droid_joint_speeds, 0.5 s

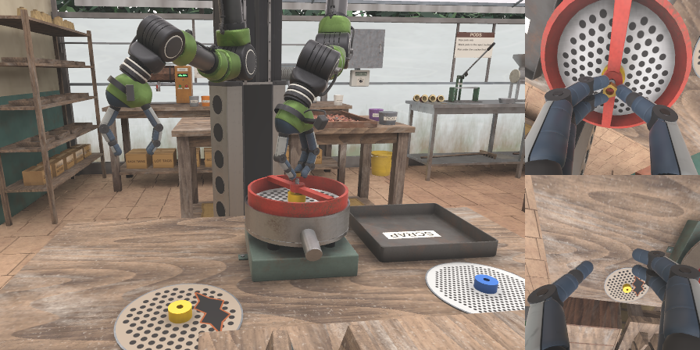R joints 59 -19 122 -29 -75 -133, 196 -513 1033, 0 0 -100, 27 96 0, 50, tips 0 -34 146, 12 33 147, -12 33 147. L joints -51 21 69 24 -63 135, 403 -232 981, 0 8 -100, -1 -100 -8, 7, tips 0 12 145, 12 -13 146, -12 -11 146. Torso joints 843. Base. Camera 1016 -774 1189, -78 57 -26, 59 81 0

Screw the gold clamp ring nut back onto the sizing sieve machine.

[0.00, 0.00, 0.00, 0.00, 0.00, 0.00, 0.61, 0.000, 0.000, 0.000, 0.000, 0.000, 0.000, 0.000, 0.000, 0.000, 0.01, -0.02, -0.01, 0.05, 0.07, -0.05, 1.00, 0.000, 0.000, 0.000, 0.000, 0.000, 0.000, 0.000, 0.000, 0.000, 0.000, 0.000, 0.000, 0.000]
